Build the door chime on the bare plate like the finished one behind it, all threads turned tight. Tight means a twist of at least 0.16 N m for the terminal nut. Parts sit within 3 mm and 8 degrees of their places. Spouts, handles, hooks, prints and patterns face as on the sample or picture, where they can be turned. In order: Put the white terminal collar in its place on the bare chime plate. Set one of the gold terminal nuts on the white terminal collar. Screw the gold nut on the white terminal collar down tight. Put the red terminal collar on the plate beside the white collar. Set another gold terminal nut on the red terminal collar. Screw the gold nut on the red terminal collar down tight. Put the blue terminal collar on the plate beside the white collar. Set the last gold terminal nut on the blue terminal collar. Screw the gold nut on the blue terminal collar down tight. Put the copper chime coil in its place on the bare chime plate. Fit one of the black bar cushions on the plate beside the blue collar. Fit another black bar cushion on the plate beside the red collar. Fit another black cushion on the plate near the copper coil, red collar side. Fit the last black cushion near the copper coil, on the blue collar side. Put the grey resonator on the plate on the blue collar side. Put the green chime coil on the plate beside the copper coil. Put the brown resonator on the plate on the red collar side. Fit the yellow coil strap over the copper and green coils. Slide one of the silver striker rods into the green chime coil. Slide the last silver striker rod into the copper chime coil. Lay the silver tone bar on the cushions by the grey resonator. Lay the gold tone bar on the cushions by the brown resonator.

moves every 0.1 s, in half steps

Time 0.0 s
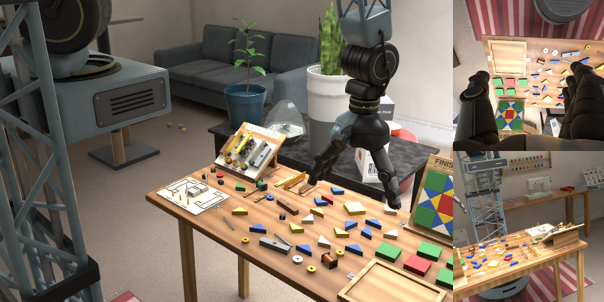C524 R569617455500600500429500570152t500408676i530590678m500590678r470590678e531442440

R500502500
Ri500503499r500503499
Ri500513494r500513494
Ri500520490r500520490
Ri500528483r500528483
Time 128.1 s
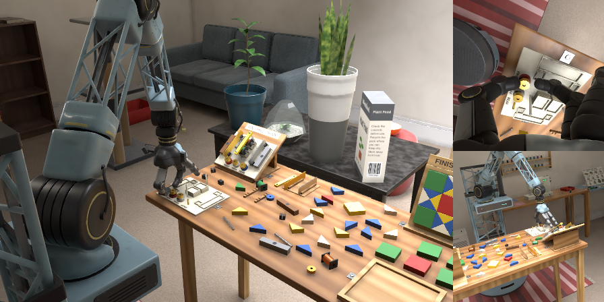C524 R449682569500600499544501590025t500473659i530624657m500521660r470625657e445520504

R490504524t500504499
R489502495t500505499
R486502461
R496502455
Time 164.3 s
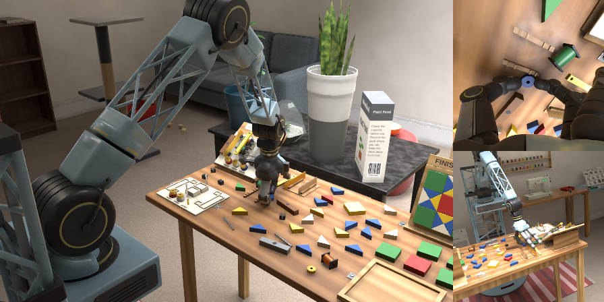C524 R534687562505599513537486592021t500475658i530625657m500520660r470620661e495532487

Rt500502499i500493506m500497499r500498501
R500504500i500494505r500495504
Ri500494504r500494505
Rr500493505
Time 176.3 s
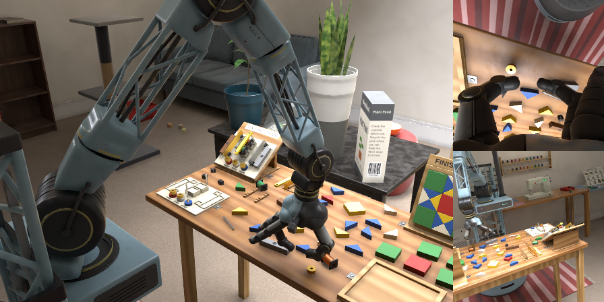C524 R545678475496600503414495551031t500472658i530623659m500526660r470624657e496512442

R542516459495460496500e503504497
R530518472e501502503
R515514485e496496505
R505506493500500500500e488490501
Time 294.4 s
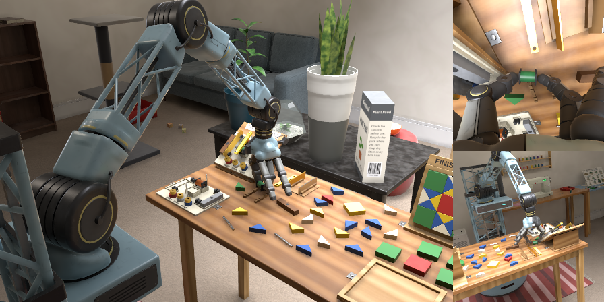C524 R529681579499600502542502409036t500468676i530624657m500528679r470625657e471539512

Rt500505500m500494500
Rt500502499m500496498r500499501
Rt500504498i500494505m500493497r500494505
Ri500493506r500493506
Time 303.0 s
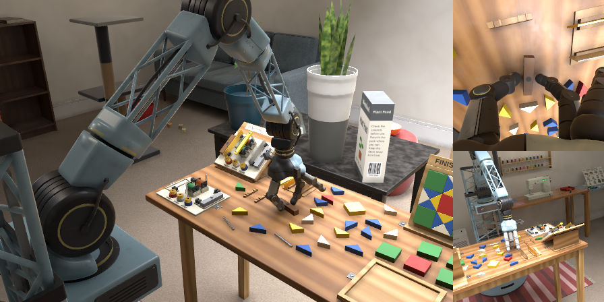C524 R546682545509600505584490553028t500473676i530625657m500524678r470625657e495528481

hold
hold
R500504500
Rt500503500m500496500
Rt500504500m500495500
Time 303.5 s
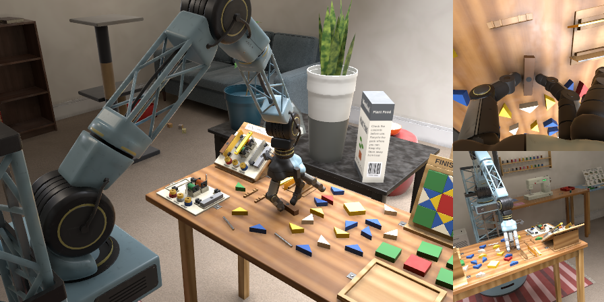C524 R546682545509599505584490553027t500474676i530625657m500524678r470625657e495528481

Rt500504500m500495500
Rt500504500m500495500
Rt500504500m500495500
Rt500504500m500494500
Rt500501499i500499501m500496498r500499501
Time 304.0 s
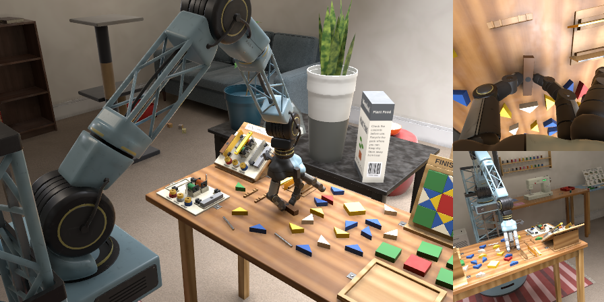C524 R546682545509599505584490553017t500478676i530625657m500518679r470625657e495528481

R500504500t500503499i500494505m500494497r500493506
Ri500493506
R500504500t500505499i500493506m500493498r500492506
R500504500i500492506r500492506
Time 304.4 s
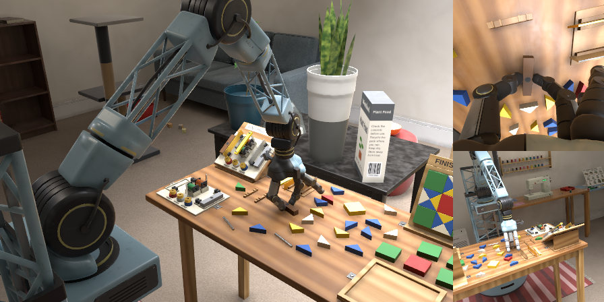C524 R546682545509599505584490553016t500478676i530619662m500517678r470619662e495528481

Ri500493505r500492506
Rr500492505
Ri500495503r500494504
Ri500495503r500495503
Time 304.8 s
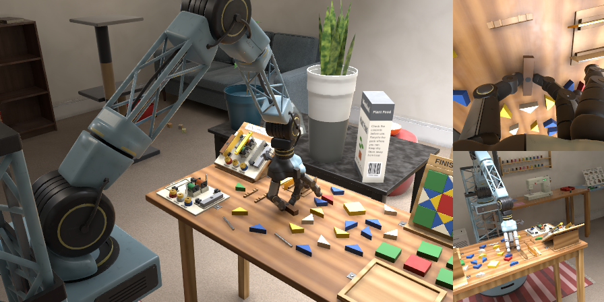C524 R546682545509599505584490553016t500478676i530611667m500517678r470608669e495528481

hold
Ri500496502
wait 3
R502500501
R502494501
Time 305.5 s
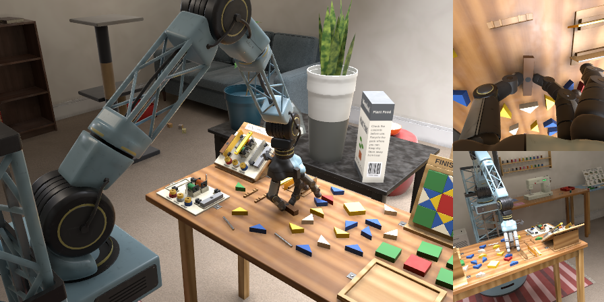C524 R546682545509600505584490553016t500478676i530605671m500517678r470606671e495528481

R500488500
R490472498
R477458498501498498500
R454456510501484498500
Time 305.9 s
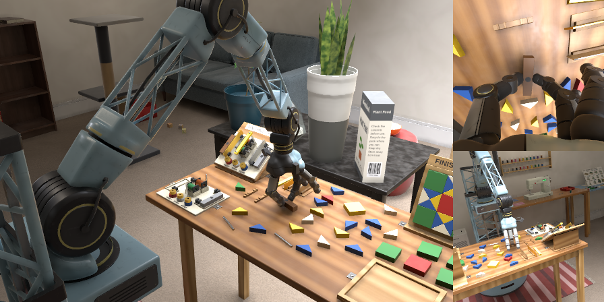C524 R544677545509599505584490553016t500478676i530605671m500517678r470606671e492524479

R435462524500466500500
R414470536499450502500
R400472543499440502500
R390472550500436500500
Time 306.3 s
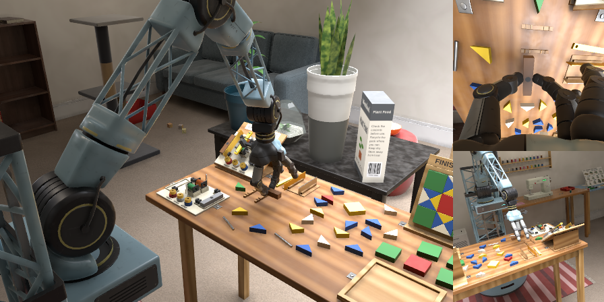C524 R531670550507599508568489572016t500478676i530605671m500517678r470606671e486519476

R388474551500436500500
R386474550500436500500
R385476552500436500500
R384482554499436502500e486490498
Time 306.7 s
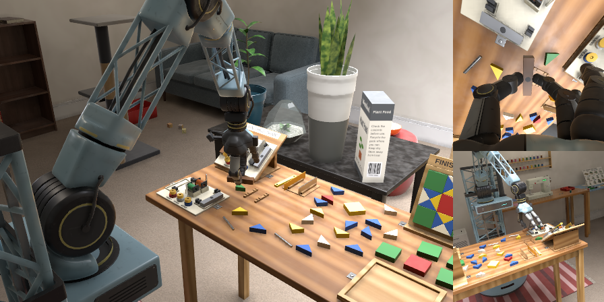C524 R506664562504599510524489596016t500478676i530605671m500517678r470606671e481515476

R384492554497436501500e493498506
R383502551499436502500
R383508553500434500500
R383510553500434500500
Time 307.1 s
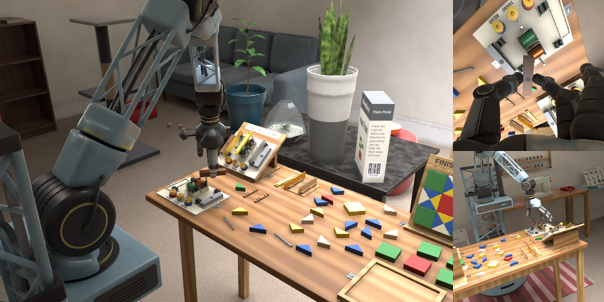C524 R482663572499600510479490597016t500478676i530605671m500517678r470606671e480517481

R387510553500434500500
R396512548499434502500
R410516541499436502500
R426536535501454503500
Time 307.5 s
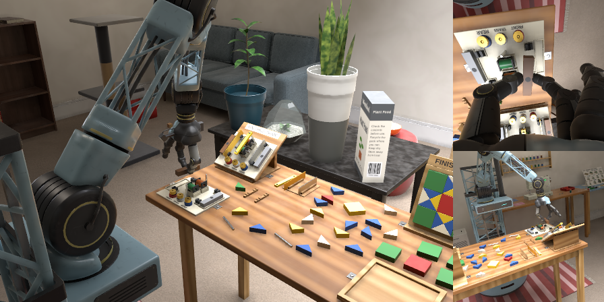C524 R461665582495600507438491578016t500478676i530605671m500517678r470606671e480523490

R442558527502476501500
R468566514502492501500
R489554504
R503532499
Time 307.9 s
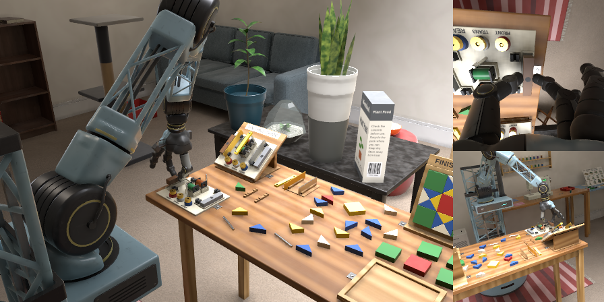C524 R453675585494600507429490570016t500478676i530605671m500517678r470606671e479530499

R503514499500500500500
hold
hold
hold
R498504499502500501500
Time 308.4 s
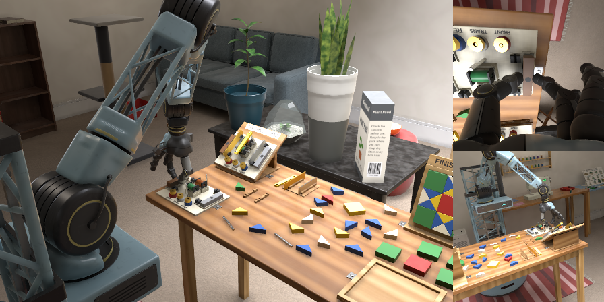C524 R453678585493600507429490570016t500478676i530605671m500517678r470606671e480531499

R497506501
R498508499
R498510499
R498514499
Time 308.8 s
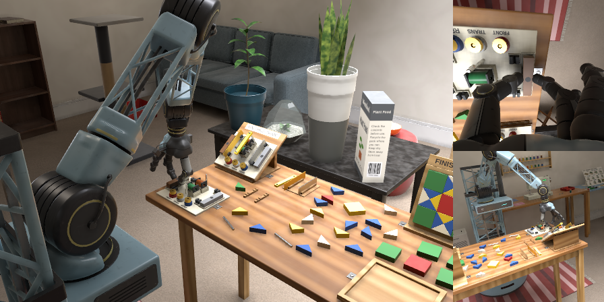C524 R453679585493599508429490570016t500478676i530605671m500517678r470606671e480532500

R500514500
R500510500
hold
hold
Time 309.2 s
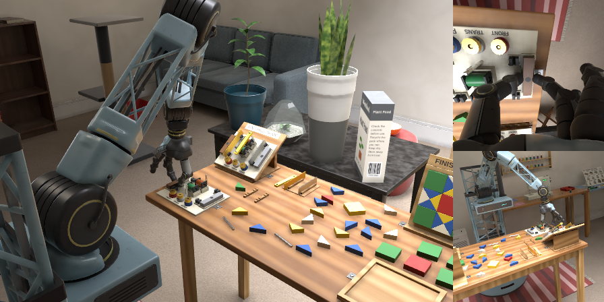C524 R453680585493599508429490570016t500478676i530605671m500517678r470606671e480532500

hold
Rt500502499m500497499
R500500500t500499500m500499500
Rm500501500
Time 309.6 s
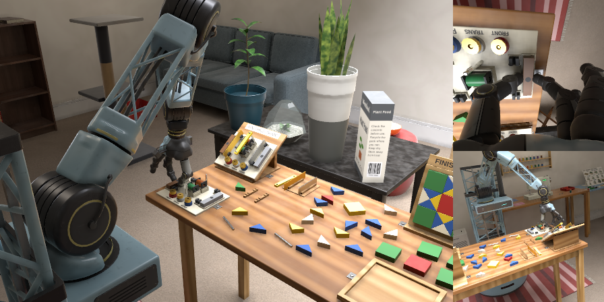C524 R453680585493599508429490570016t500478676i530605671m500518678r470606671e480532500

Rt500499500
Rt500499500m500501500
Rt500499500m500501500
Rt500496500m500504500
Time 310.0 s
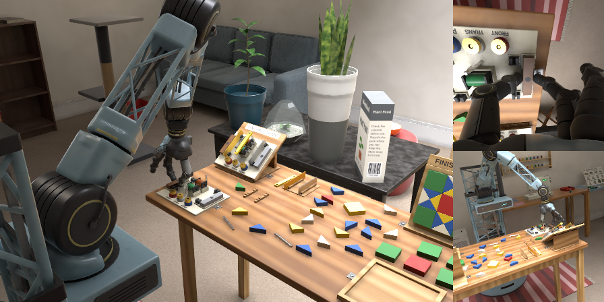C524 R453680585493599508429490570019t500476676i530605671m500519679r470606671e480532500

hold
Rt500498500i500509494m500504500r500509494
Ri500513492r500514491
Rt500501500i500515490r500514490
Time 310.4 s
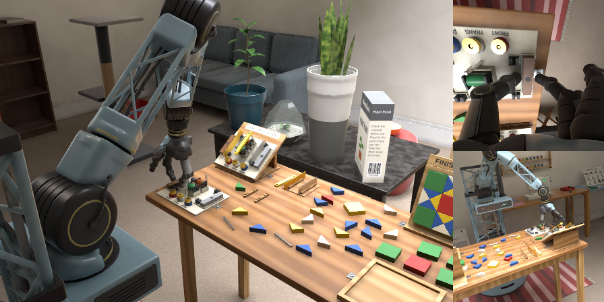C524 R453680585493599508429490570027t500473676i530613666m500524679r470613666e480532500

R503492499i500510492r500510492e510490483
R507476499i500506495r500506495e509482474
R520456500498500499500
R531438503493500495500i500502498m500499499r500502498
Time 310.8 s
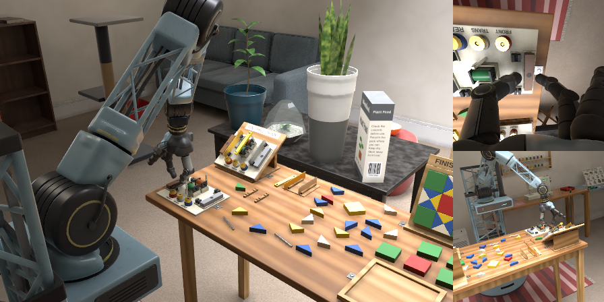C524 R454675585493599508429490570026t500474676i530624658m500524679r470624658e481531497

R540430504491500492500
R542430503491500492500i500501499
R539446502492500494500i500504496r500504497
R530468502493500495500
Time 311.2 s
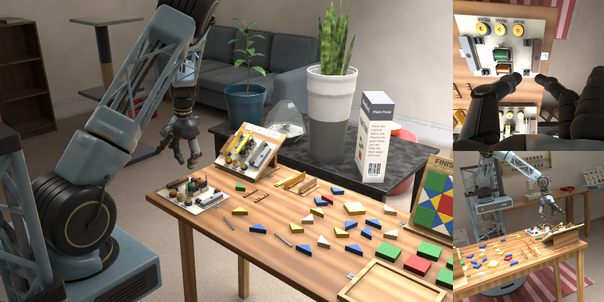C524 R462662586498600502429497570025t500474676i530622659m500523678r470622659e480526493

R516490503r500503497
hold
hold
R500502500
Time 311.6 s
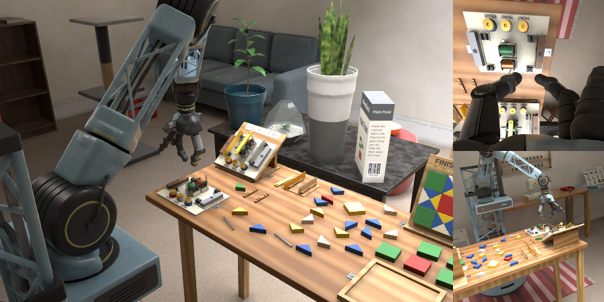C524 R464660586500600500429499570025t500474676i530622659m500523678r470625656e480526493

hold
Rt500499500m500501500
Rt500490503m500510503
Rt500469507m500532506
Rt500447504m500548504
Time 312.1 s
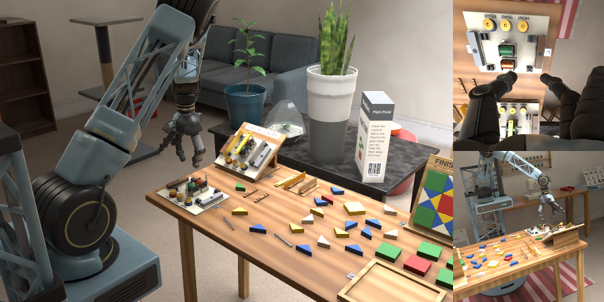C524 R464660586500600500429499570047t500464680i530622659m500535682r470625656e480526493

Rt500444497m500551498
Rt500460493m500538494
hold
Rt500490496
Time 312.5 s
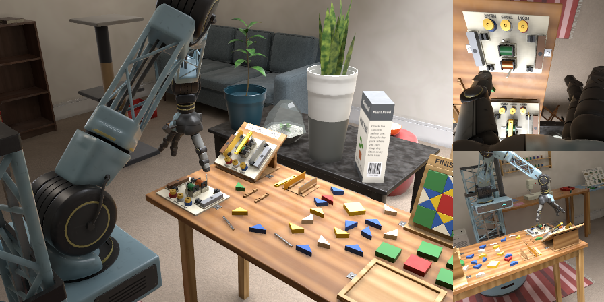C524 R464660586500600500429499570152t500412678i530622659m500587679r470625656e480526493

hold
R503502499500502500500t500499499i500503497m500499499
R513498499500508500500t500504500m500495500
R526494501502516501500t500508500m500492500
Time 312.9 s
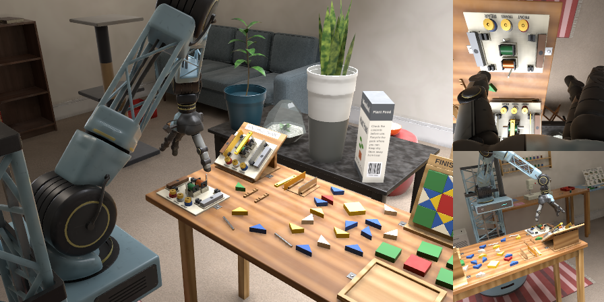C524 R466660586500600501431499573151t500411676i530621660m500586678r470625656e480525493

R537490501502524501500t500510500m500491500
R541490501502528501500t500510499m500490499
R541490501502528501500t500509499m500490499
R539490500502528501500t500507500m500490500
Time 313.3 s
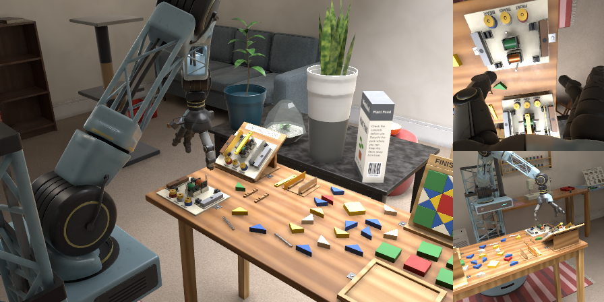C524 R474657586499600502446498584126t500423676i530621660m500573678r470625656e480524490

R541490501502528501500t500506500m500490500
R541490501502528501500t500506499m500489500
R541490501503526499500t500507499m500489500
R541490501503526499500t500508499m500489500
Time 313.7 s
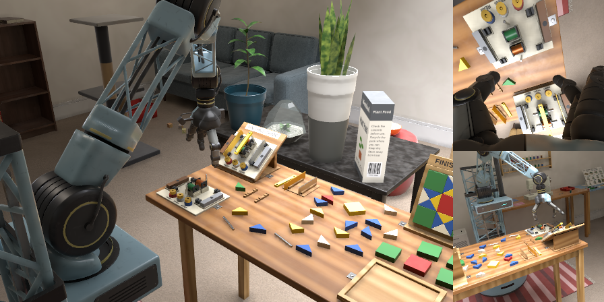C524 R482655587500600504463496593106t500431676i530621660m500560678r470625656e481523488

R541490501502528501500t500508500m500489500
R541490501502528501500t500509500m500489500
R541490501502528501500t500509500m500488495
R539488500503526499500t500509500m500488490
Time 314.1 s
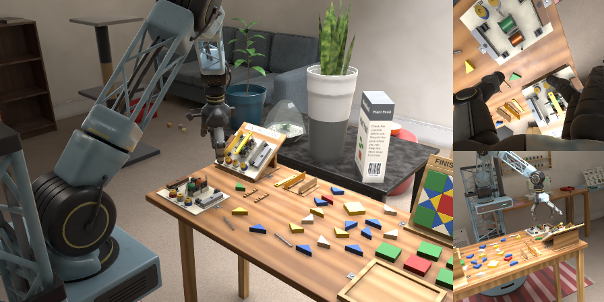C524 R490652587500600505482495598081t500440676i530621660m500545675r470625656e481522487

R541490501502526501500t500509500m500489486
R541490501502528501500t500509500m500490487
R541492501502528501500t500509497m500491492
R541492501503528499500t500510492m500490496
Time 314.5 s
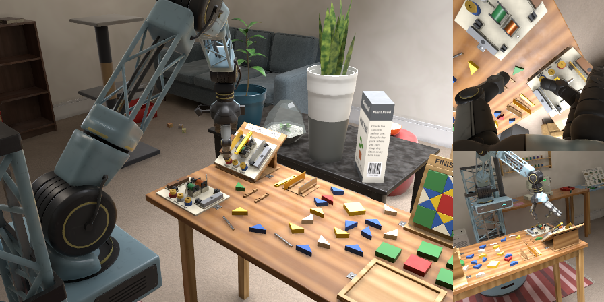C524 R498650587500600506501494600057t500451674i530621660m500531661r470625656e482522486

R541494501503528499500t500511487m500494499
R541496501502528501500t500511485m500495500e505496489
R541498501502526501500t500510489m500495500
R544500500503526499500t500509494m500495500
